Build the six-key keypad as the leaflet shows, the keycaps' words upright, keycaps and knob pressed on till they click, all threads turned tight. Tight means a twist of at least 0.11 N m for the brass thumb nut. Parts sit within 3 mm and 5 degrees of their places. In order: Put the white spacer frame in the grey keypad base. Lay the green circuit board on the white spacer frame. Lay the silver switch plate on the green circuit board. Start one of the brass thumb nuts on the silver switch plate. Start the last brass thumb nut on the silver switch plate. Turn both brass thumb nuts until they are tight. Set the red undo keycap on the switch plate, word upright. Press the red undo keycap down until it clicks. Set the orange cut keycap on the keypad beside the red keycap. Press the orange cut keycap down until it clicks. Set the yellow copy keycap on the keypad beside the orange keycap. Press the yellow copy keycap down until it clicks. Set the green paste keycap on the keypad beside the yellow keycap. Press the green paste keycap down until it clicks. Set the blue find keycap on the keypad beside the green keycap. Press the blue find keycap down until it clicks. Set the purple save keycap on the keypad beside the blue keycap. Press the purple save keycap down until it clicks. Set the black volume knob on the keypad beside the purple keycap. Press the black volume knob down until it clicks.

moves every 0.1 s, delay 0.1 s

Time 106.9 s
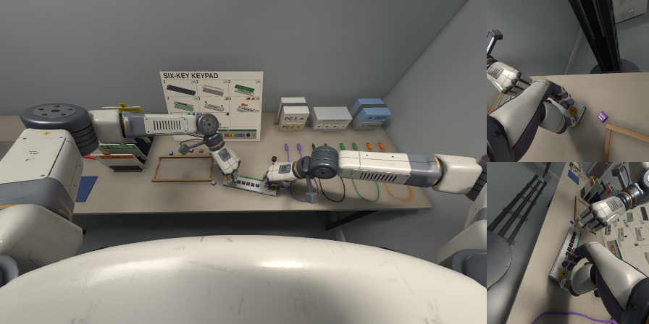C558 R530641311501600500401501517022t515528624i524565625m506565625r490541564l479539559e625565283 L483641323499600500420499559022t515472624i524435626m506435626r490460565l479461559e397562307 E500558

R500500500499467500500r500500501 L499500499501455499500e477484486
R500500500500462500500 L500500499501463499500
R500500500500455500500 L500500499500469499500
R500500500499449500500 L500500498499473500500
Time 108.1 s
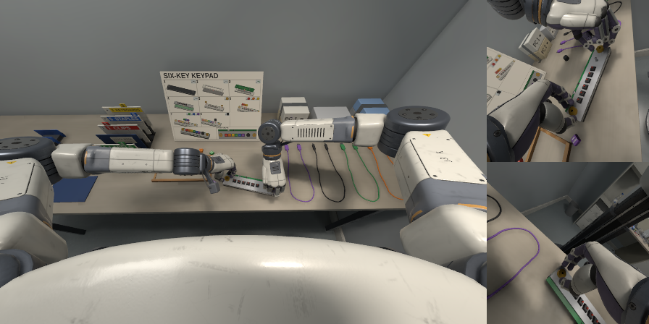C558 R529641311499600500537500407022t515528624i524565625m506565625r490540566l479539560e587564314 L483641322499600499434499425022t515472624i524435626m506435626r490460566l478461560e387576293 E500558

R500509500500454499500e473497510 L501508500501458500500
R501510501500470499500e482498506 L501509501501471500500
R501507500500485500500 L501507500
R500502500 L501502500500496501500
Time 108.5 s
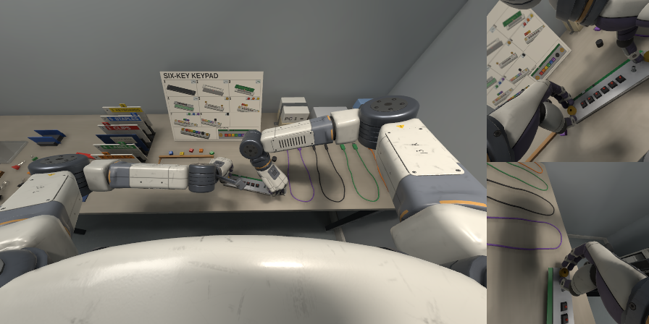C558 R529644312500600500581500441022t515528624i524565625m506565625r490540566l479539560e579563317 L483644322500600500479500402022t515472624i524435626m506435626r490460566l478461560e394587294 E500558

L500501499
hold
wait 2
R500500500500501500500t500504500i500496500m500495500 L500500500500501500500t500495500i499506500m500506500
R500501500500502499500 L500500500500502500500
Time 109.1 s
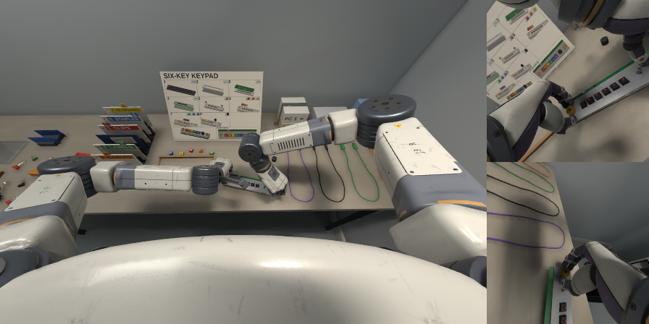C558 R529644311500600500582500442021t515529624i524565625m506565625r490540566l479539560e579563317 L483644322500600500480500402022t515472624i524435626m506435626r490460566l478461560e395587294 E500558

R501501500500503499500t500504500i500496500m500495500 L500500500500503500500t500495500i500506500m500506500
R500500500500504500500t500504500i500495500m500499500 L500501500500504500500t500499500i500503499m500501499
R500500500500512500500t501503499i499499500m500498499 L499501500500510499500t501494498i499505498m500503498r500500499l501500499
R500500500500523500500t501509497i499497498m500495497r500500498l500500498 L499501500500519500500t501488496i498507497m500506497r500500497l501500497
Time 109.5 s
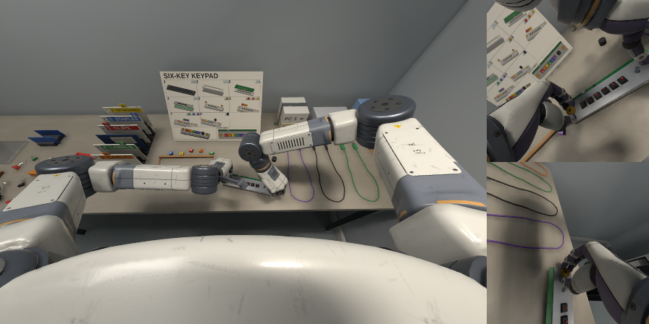C558 R529644311500600500579500438014t514532625i524561626m506561626r490540566l479539560e580564316 L483644322500600500475500403014t515468625i524439626m506439626r490460566l478461560e393586293 E500558

R500501500501539500500t502510497i499496498r500500497l501500497 L500500500500533500500t501484495i498509497m500508497e480474498
R500500500501553500500r500500497 L500500501500545500500r500500497l501500497
R501500500500561501500i499495499m500495499r500500497l501501497e539507482 L500500501499548500500r500500497l501499497
R501500500500563501500r500500497 L500500500499545500500
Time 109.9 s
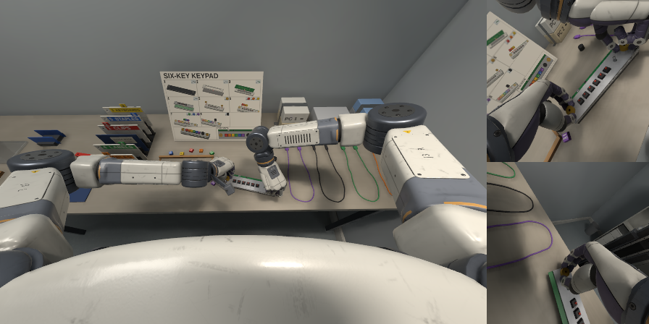C558 R529645312501600500532500405013t515533624i524561625m506560625r490540563l479539557e590567311 L483645322499600500434500425012t516467624i524440625m506441625r490460563l479461556e386574294 E500558

R501500500500563501500t501511497l500500498 L500500500500540499500r500500497l500500498e502457518
R501500500500563500500t501512496i499494498m499494497r500500497l500500498 L500500500500536499500t500488496i499507498m500505498l500500498
R501500499500563500500t501514496i499493498l500500498e547499465 L500499500500530499500t500489496i499506498m500504498r500499497l500500498
R501500499501562500500m499493497r500501497l500501498 L500499501500525500500t500490497r500499497l500499498e516467519
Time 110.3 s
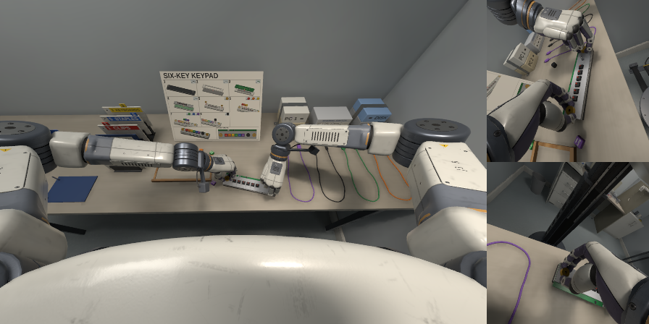C558 R530644312501600500449500414012t515533624i524560625m506560625r490540559l479540554e608569300 L483645322500600500405500469012t515467624i524440625m506440625r490460559l479460553e389557302 E500558

R500500499501559501500l500501498 L500500501500521500500e512482512
R500500499501554501500i498493498 L500500501500519500500t500489497r500499498l500499499
R500500499501546501500 L500500501500521500500t500487496i499507498m500505498l500499499
R500500499501539500500t503514495r500501499l500501499 L500500501500525501500t500486496i498508498m500506498r500499499
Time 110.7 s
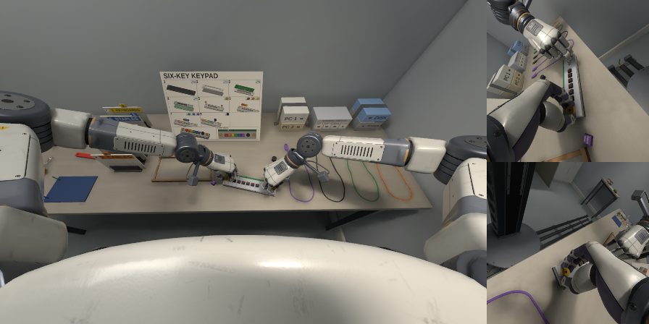C558 R530645312501600500403501474012t514533624i524560625m506560625r490541557l478541552e621567287 L483645323500600500400500497012t516467624i524440626m506440625r490459557l478459551e393553305 E500558

R499500499500534500500 L500500501500531501500t500485495i498509497r500498499l500499500
R499500499500531500500t503512496i499494498m500494498r499501499 L501500500499538500500
R499500499500529500500t502510497m501495498r499502499 L501500500499546500500t500486495e523520512
R500500499500529500500t502513496 L501500500499553500500
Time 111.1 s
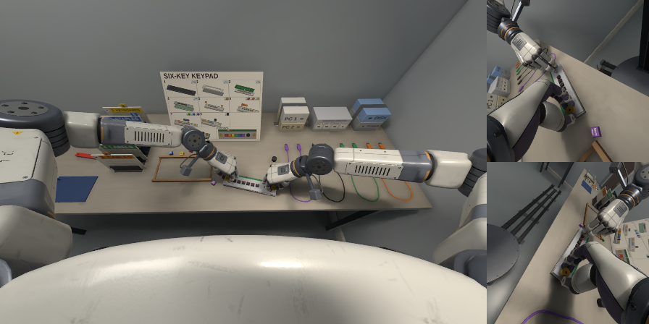C558 R530645311501600500402501519012t514533624i524560625m506560625r490542556l478542551e625568281 L483645323500600500408499540012t516467624i524440626m506440625r490457556l478458551e397560307 E500558

R500500499500531500500t502514495i498493497m500494497r500501500 L501499500500558500500e542508522
R500500499500534500500 L501500500500561500500
R499500499501538500500t503514496 L501499500500562500500e552500522
R499500500501543500500m500493497 L502499499500562501500
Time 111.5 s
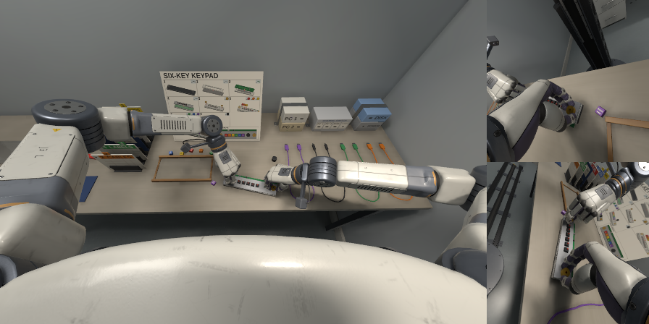C558 R530645311500600499419501559012t514533624i524560625m506560625r490543556l478542551e626576274 L483645322501600501463500593012t516467624i524440626m506440625r490457556l478458551e414562315 E500558

R499500500501549500500e483538496 L502499499500562501500e551494516
R499500500500552500500 L501500499500561501500
R499499500500546500500 L501499499500562501500e542490509
R499499500500536499500 L501499499500560501500
